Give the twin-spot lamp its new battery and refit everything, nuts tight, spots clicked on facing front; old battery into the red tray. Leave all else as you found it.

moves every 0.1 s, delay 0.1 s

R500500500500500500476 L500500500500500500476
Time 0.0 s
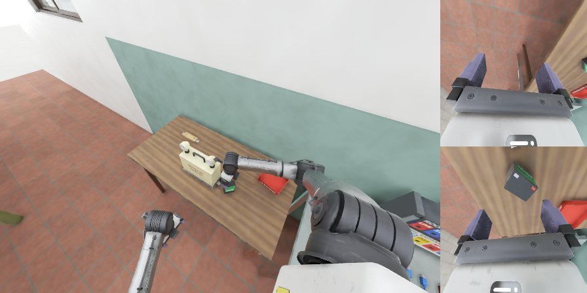C551 R514691345500600500556500583094e592636324 L449688281500600500556500583094e444646199 E444550

R496494496500497500500 L499493498500505500500
R490484489500492500500 L496483495500512500500
R482472481500486500500 L492470491500520500500
R476463475500481500500 L489460487500528500500
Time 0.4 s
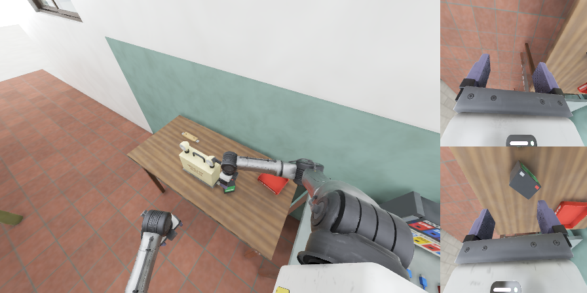C551 R511687342500600500549500587076e591636324 L448683279500600500565500576076e442645199 E444550

R473458470500478500500 L488453485500533500500e467476491
R472456469500477500500 L487450484500535500500e457462491
R471454468499476500500e467486523 L487449484500536500500e451448492
R470454468499476500500e463473533 L486449484499537500500e453442492
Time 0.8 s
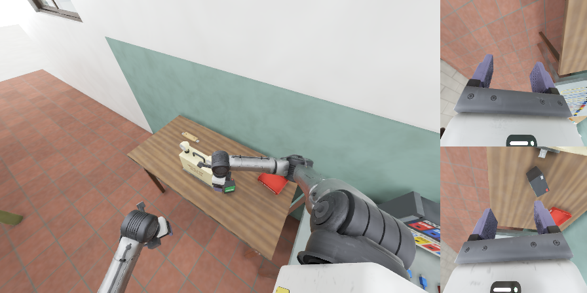C551 R500669329500600500518500598070e582635329 L443663273500600501593500537070e428634195 E444550

R472454470500477500500e459467534 L487448485499537500500e460442491
R473455469500477500500e454466529 L488448484499536499500e468446490
R472455468499476500500e450464525 L488449483500536499500e473446488
R471454468499476500500e447461521 L487449483500536499500e478448487
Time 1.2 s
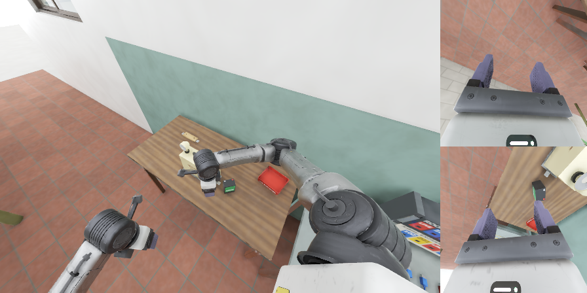C551 R488649316500600501483499599070e565623342 L437641266500600500599500483070e411611191 E444550

R471454469499477500500e445457516 L487450484500534500500e483454487
R471455468499477500500e444452512 L489454486499532500500e487455487
R472456469499477499500e447449507 L491463489499526500500e491464490
R473457471499478500500e451448502 L493473492500519500500e496478492
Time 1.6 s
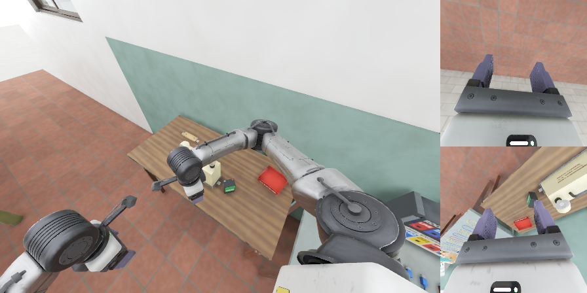C551 R476629303500600501450499587070e542604350 L432621260500600500579500439070e403590185 E444550

R478465476499482500500e461454499 L496485495500511500500e499490495
R484475482500487500500e472470496
R491485490500493500500e485485497
hold
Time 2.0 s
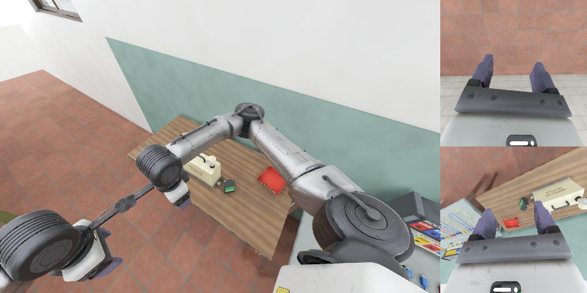C551 R467616293500600501431500572070e525586350 L431616258500600500570500428070e402584183 E444550

R499499499
hold
R500500500
hold
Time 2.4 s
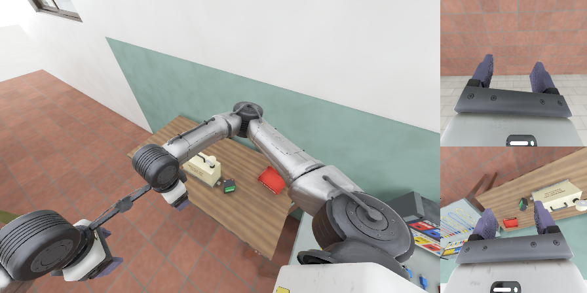C551 R467615293500600500430500572070e524585349 L431616258500600500570500428070e402584183 E444550

hold
R500501500
hold
hold
hold
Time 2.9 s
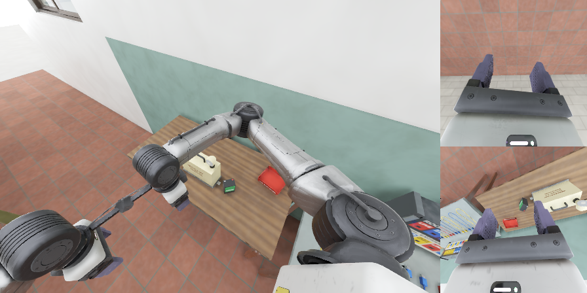C551 R467616293500600500430500572070e524585349 L431616258500600500570500429070e402584183 E444550

B501500498
B505500492
B510500485
B515500477
R500499501 B519501469
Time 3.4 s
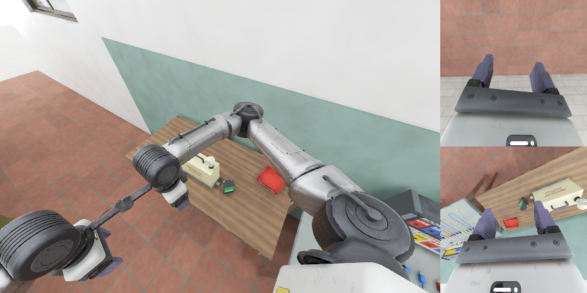C551 R467616293500600500430500572070e524585349 L431616258500600500570500429070e402584183 E444550

B524501461
B530502454
B535504447
B539505441
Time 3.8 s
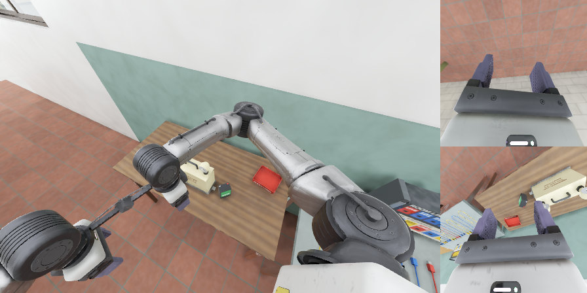C551 R467616293500600500430500572070e524585349 L431616258500600500570500429070e401584183 E444550

B544507436
B548511432
B551514427
B553518423
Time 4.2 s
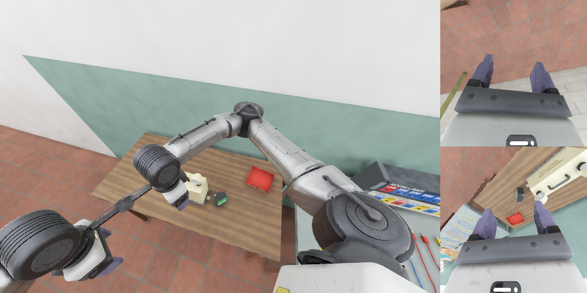C551 R467616293500600500431500572070e524585349 L431616258500600500570500429070e402584183 E444550

B555522420
B556526418
B556531417
B555535416
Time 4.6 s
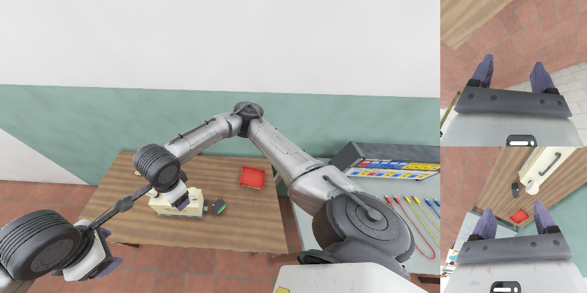C551 R467616293500600500430500572070e524585349 L431616258500600500570500429070e402584183 E444550

B553537415
B550540416
B545543417
B541544420
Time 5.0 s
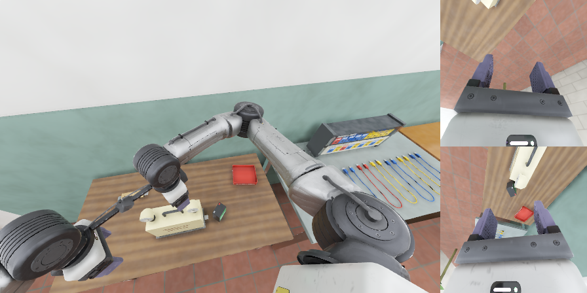C551 R467616293500600500431500572070e524585349 L431616258500600500570500429070e402584183 E444550

B537543423
B532543426
L501500500 B526542430
B522539435
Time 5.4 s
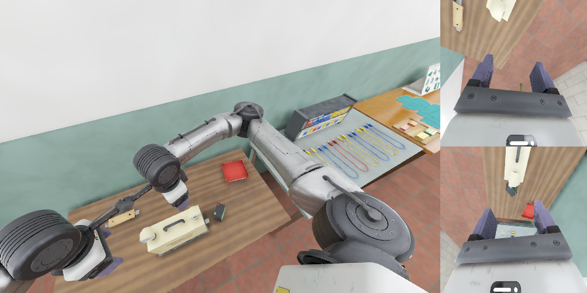C551 R467616293500600500431500572070e524585349 L431616258500600500570500429070e402584183 E444550

B519535440
B515532446
B511528453
B508524460
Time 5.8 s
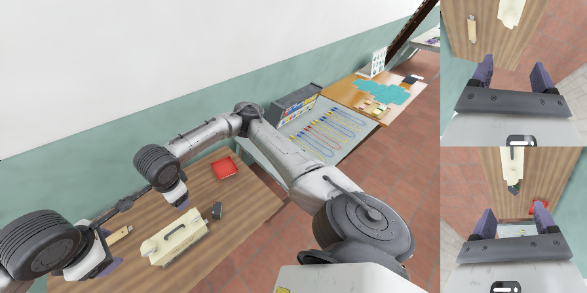C551 R467616293500600500431500572070e524585349 L431616258500600500570500429070e402584183 E444550

R500500501 B506519467
B504515475
B503510483
B502506490
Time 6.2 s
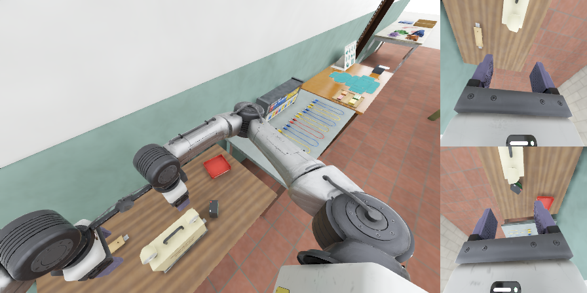C551 R467616293500600500430500572070e524585349 L431616258500600500570500429070e402584183 E444550

hold
hold
hold
hold
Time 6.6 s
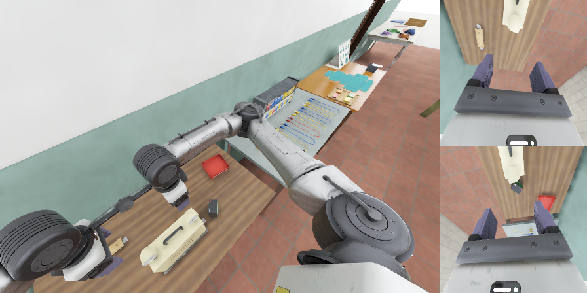C551 R467616293500600500430500572070e524585349 L431616258500600500570500429070e402584183 E444550

R500501500 L500501500
R500505500e500505500 L500505500e500505500
R500511500e500511500 L500511500e500511500
R500517500e500517500 L500517500e500517500
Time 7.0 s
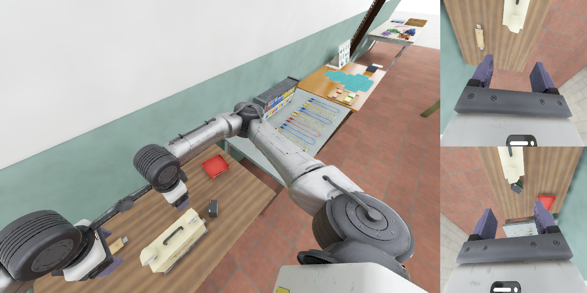C551 R467616293500600500430500572070e524585349 L431616258500600500570500429070e402584183 E444550

R500521500e500521500 L500521500e500521500
R500526500e501524500 L500526500e500524500
R500526500e501524500 L500526500e500524499
R500523500e500522500 L500523500e500522500
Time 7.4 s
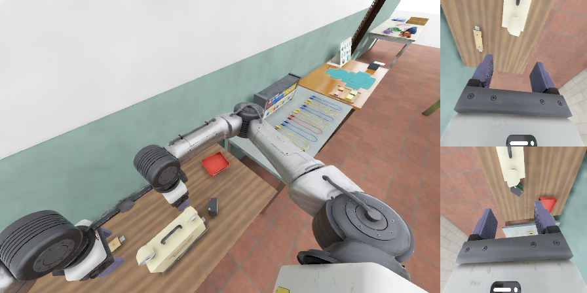C551 R467616293500600500430500572070e524587349 L431617258500600500570500429070e402586183 E444550

R500520500e500521500 L500520500e500521500
R500520500e500520500 L500520500e500521500
R500519500e500519500 L500519500e500520500
R500520500e500520500 L500520500e500520500
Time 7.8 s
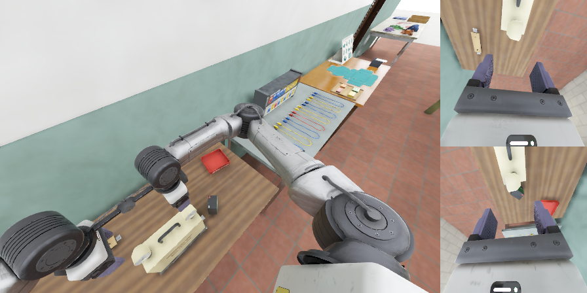C551 R467618293500600500430500572070e524586349 L431618258500600500570500429070e402585183 E444550

R500519500e500520500 L500519500e500519500
R500519500e500519500 L500519500e500518500
R500519500e500518500 L500519500e500518500
R500518500e500518500 L500518500e500519500
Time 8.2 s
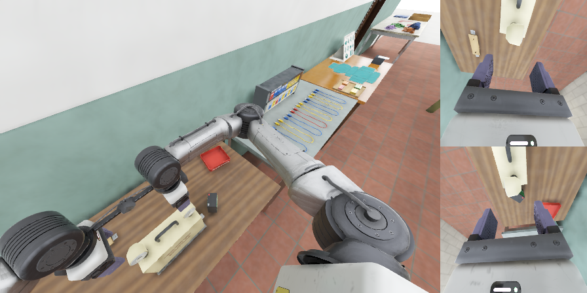C551 R467618293500600500430500572070e524586349 L431618258500600500570500429070e402585183 E444550

R500518500e500518500 L500518500e500519500
R500518500e500518500 L500518500e500518500
R500518500e500519500 L500519500e500518500
R500517500e500518500 L500517500e500518500
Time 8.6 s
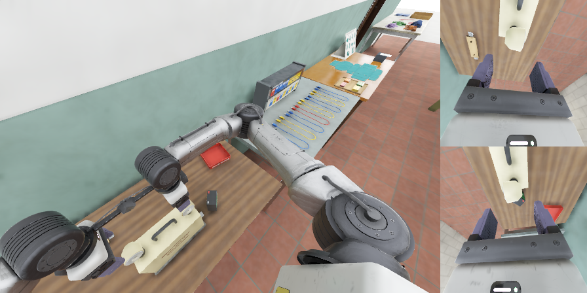C551 R467618293500600500430500572070e524586349 L431618258500600500570500429070e402585183 E444550

R500518500e500518500 L500517500e500517500
R500516500e500516500 L500516500e500516500
R500512500e499514500 L500512500e500514500
R500506500e499509500 L500506500e499509501
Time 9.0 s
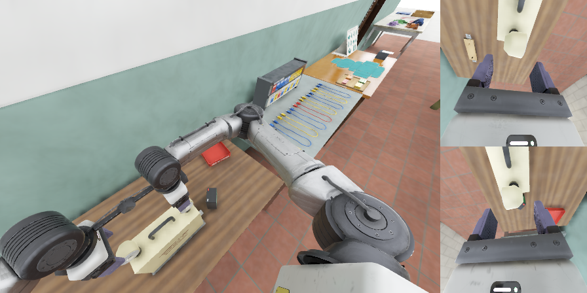C551 R467618293500600500430500572070e524587349 L431618258500600500570500429070e402585183 E444550

hold
hold
hold
hold
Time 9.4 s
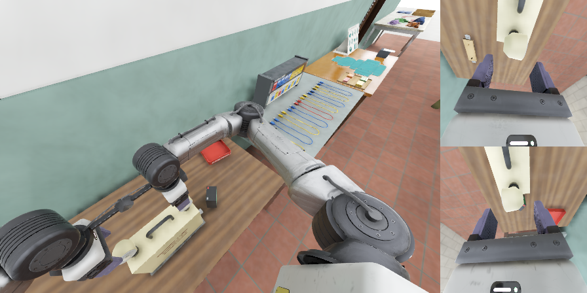C551 R467615293500600500430500572070e524585349 L431615258500600500570500429070e402583183 E444550

hold
E511504
E536511
E571522
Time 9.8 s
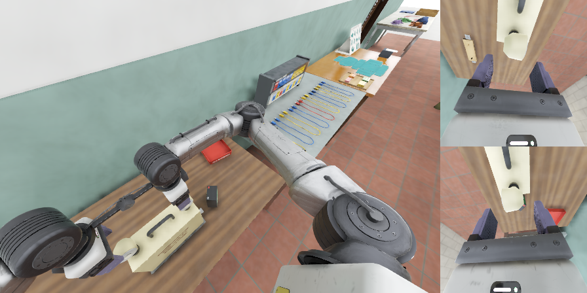C551 R468615294500600500431500572070e525585349 L431615259500600500569500428070e401584184 E444551

E603532
E625539
E631541
E622538
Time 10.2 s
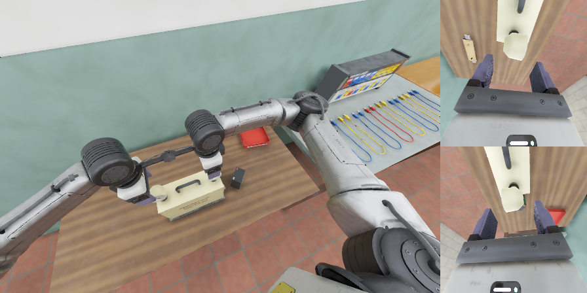C559 R497613304500600500469500595070e573582329 L450613288500600500532500405070e391581233 E469558

E597530
E561519
hold
hold
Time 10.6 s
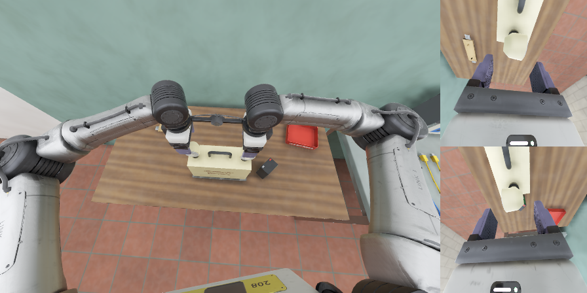C566 R525611301500600500508500600070e605580296 L475611305500600500493500400070e399579277 E492565

hold
hold
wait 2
R504508498 L504508498500501500500
R507518497500501500500 L508518497
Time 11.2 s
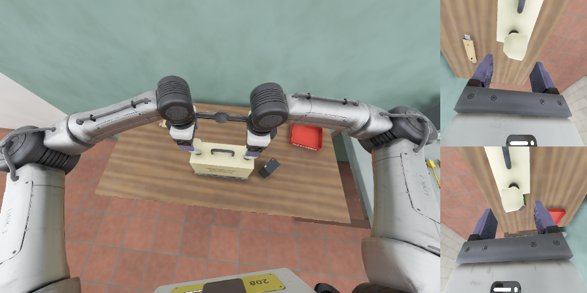C566 R527611301500600500510500600070e606580294 L476611306500600500491500400070e400579280 E493566

R506529497 L507529497
R502535498 L502535499
R499533500 L499533500
R499527500 L499527501
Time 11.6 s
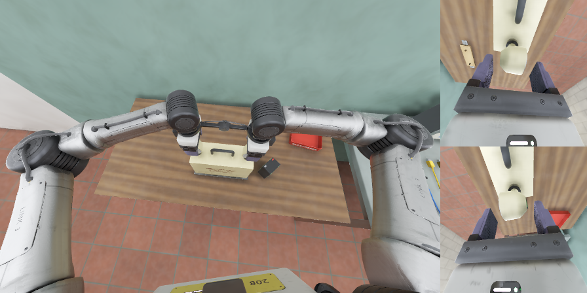C566 R529620300500600500511500599070e609586291 L479620305500600500490500401070e402585279 E493566

R500520500 L500521501
R501515500 L500515500
R501508500 L500508500
hold
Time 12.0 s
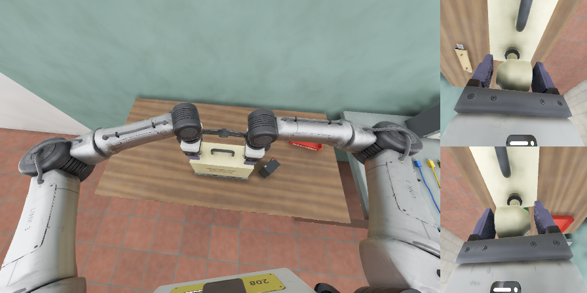C566 R529631300500600500511500599070e609591290 L479631305500600500490500401070e402590278 E493566

hold
R499500500500500500460 L500500500500501500460
R499500500500500500460 L500500499500501500460
R500500500500500500460 L500500500500500500460
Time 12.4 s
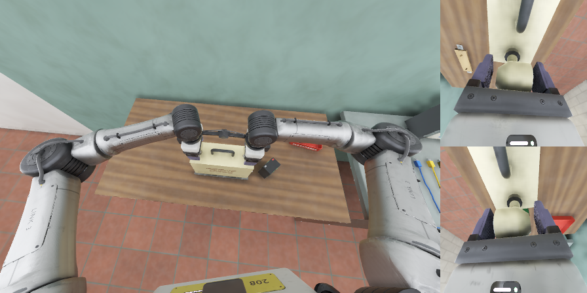C566 R529632300500600500511500599070e609592289 L479632305500600500489500401070e402591278 E493566

hold
R500500500500500500460 L500500500500500500460
R500500500500500500460 L500500499500500500460
R500500500500500500460 L500500500500500500460
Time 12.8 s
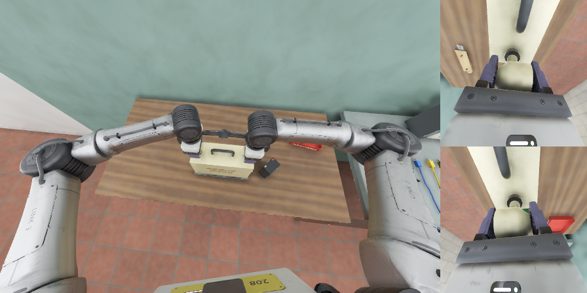C566 R529632300500600500511500599050e609592290 L479632305500600500489500401050e402591278 E493566

R500500500500500500490 L500500499500500500490
R500500500500500500490 L500500499500500500490
R500500500500500500490 L500500499499500500490
hold
hold
L500500499500500500500
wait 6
R499500500
hold
hold
R499496500 L500497499
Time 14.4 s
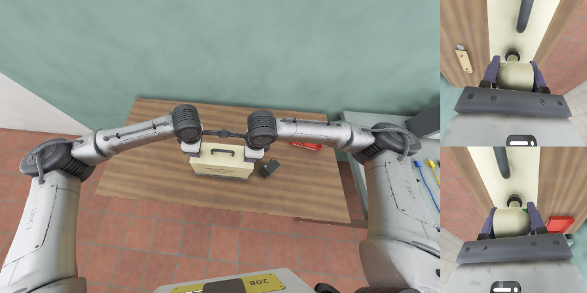C566 R529632300500600500511500599047e609592290 L479632305500600500489500401047e402591278 E493566

R499493500 L500493499
R499488500 L500489499
R499484500 L500484499
R499481500 L500480499
R499483500 L500480499
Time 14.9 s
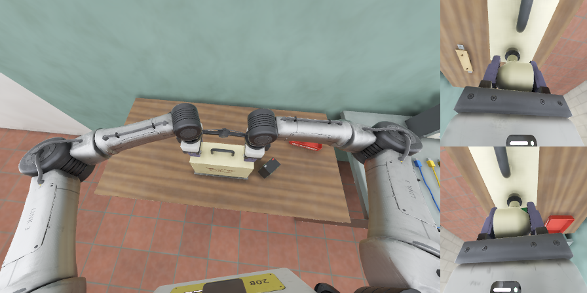C566 R529629300500600500511500599047e609591290 L479630305500600501489501401047e401590278 E493566

R500489499 L500486500
R500490499 L500490500
R500491500 L500491500
R500494501 L500493501
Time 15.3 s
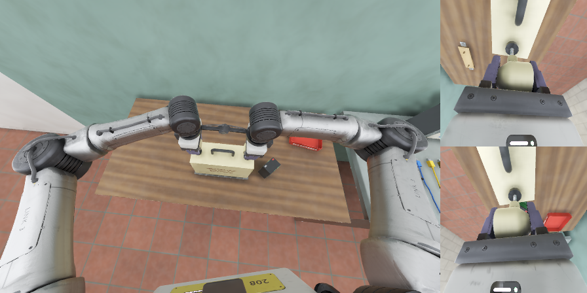C566 R528623300500600500511500599047e609588291 L479624305500600500489500401047e402587279 E493566

R500497500
L500499500
hold
hold
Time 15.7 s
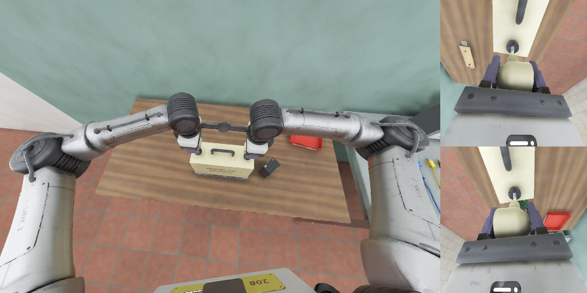C566 R528622300500600500511500599047e609587291 L479622305500600500489500401047e402586279 E493566

R511507502 L489506501
R523515504 L476514503
R534523505 L464522503
R542528506 L456527505
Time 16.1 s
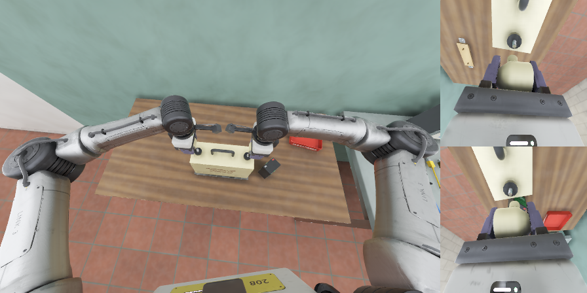C566 R535626301500600500511500599047e613588288 L472626306500600500489500401047e398587276 E493566

R547531507e538502467 L451530506e467506473
R548532507e536498467 L450530506
R548532507e532499467 L449529506
R548533507500499500500 L449530506
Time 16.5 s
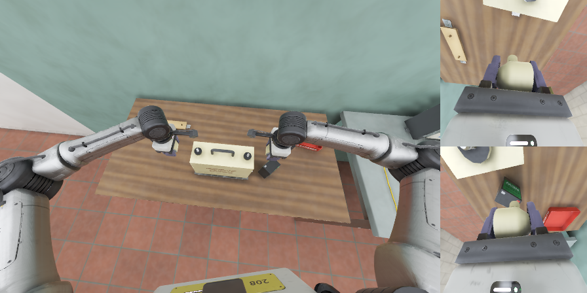C566 R555640304500600500511500599047e628589275 L451639308500600500489500401047e384590265 E493566

R547533507 L449530505
R547534507 L450530506
R545536507 L450531506
R542539507 L450532506
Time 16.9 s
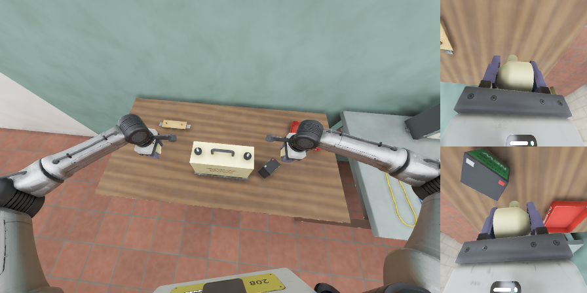C566 R575654307500600500510500600047e639590262 L429652311500600500489500401047e374593254 E493566

R536541505 L450532506
R529542504 L452532506
R517536503 L457533505
R506528501 L464532504e499506495
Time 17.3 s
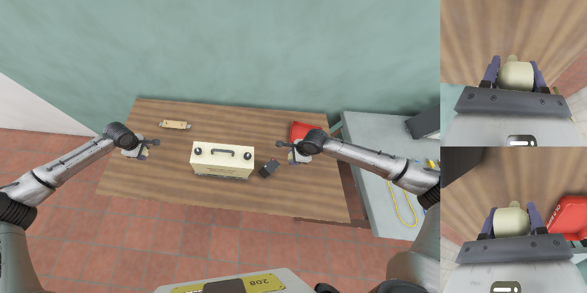C566 R589672309500600500510500600047e642592256 L409666313500600500489500401047e370596246 E493566

R501520500 L478528503
R500514501 L490523502
R500508500 L499519501500501500500
R500502500500500500517 L501514500500501500517
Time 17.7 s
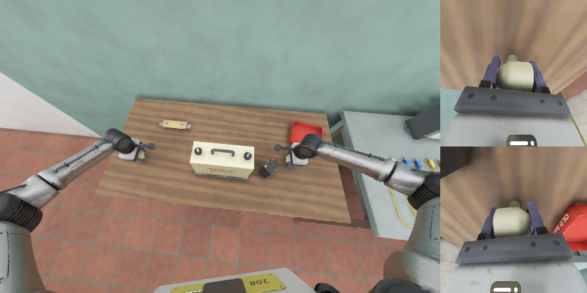C566 R590680309500600500510500600047e640596257 L400678314500600500489500401047e371599245 E493566

R500500500 L501508500
hold
hold
hold
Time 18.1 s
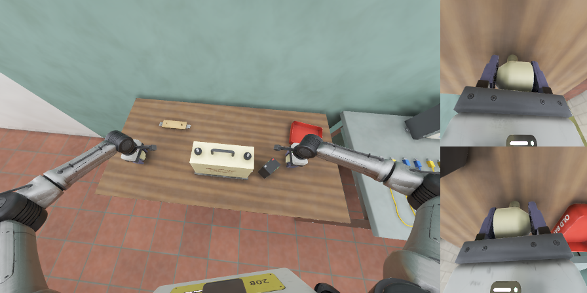C566 R590680309500600500510500600056e640596257 L400681314500600500488500401057e372601245 E493566

hold
hold
hold
hold
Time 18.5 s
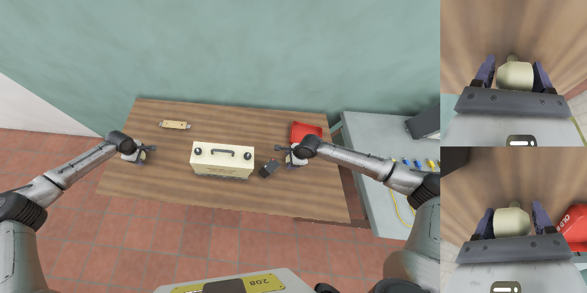C566 R590680309500600500510500600064e640596257 L400681314500600500488500401064e372601245 E493566

R500486500 L500486500
R500470500500500500475 L500470500500500500475
R500455501e509479495 L499453501
R499446501e510476494 L500445500
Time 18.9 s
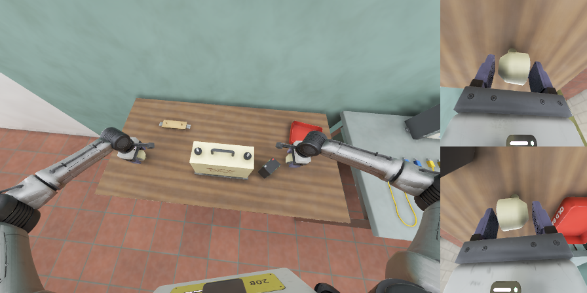C566 R590672309500600500510500600064e641594256 L400672314500600500488500401064e370598244 E493566

R496440500500502500500e509476494 L504446500500499500500
R491441498500506500500 L510454499499497500500
R479447496499514500500 L525460497499490500500
R464454495499523500500 L541465496500482500500
